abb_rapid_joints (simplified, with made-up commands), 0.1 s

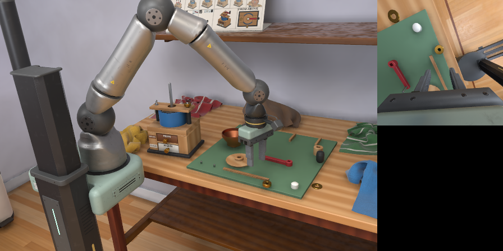R joints 73 32 15 108 -12 41 57, 272 -433 91, 0 0 -100, -95 33 0, 44. Torso joints 511. Base. Camera -669 -827 649, 76 52 -39, 53 -84 -8
MoveAbsJ [73.4,32.3,14.6,108.2,-11.9,41.2,57.1], v10, fine, tool0;
g_MoveTo 44.2;
Set_torso [510.7];
Set_base [0.0,0.0,0.0];

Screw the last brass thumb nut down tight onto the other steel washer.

MoveAbsJ [76.4,37.1,14.9,104.0,-13.4,40.5,51.8], v300, fine, tool0;
